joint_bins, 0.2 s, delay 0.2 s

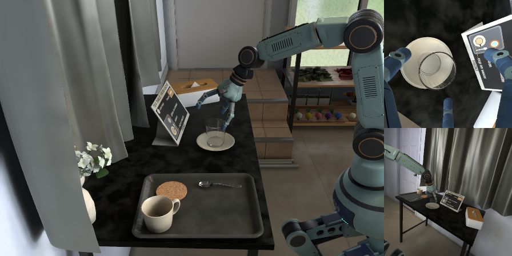R joints 34 -3 107 29 38 22, 483 -227 136, 49 -10 -86, 25 -93 25, 124, tips 0 -71 147, 60 35 147, -60 35 147. Torso joints 16. Base. Camera 719 912 725, -11 -87 -49, -99 15 -3

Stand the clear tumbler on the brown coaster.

127 133 135 135 118 120 202 128 128 128 128 128 128 128 128 128 128 128 128 128
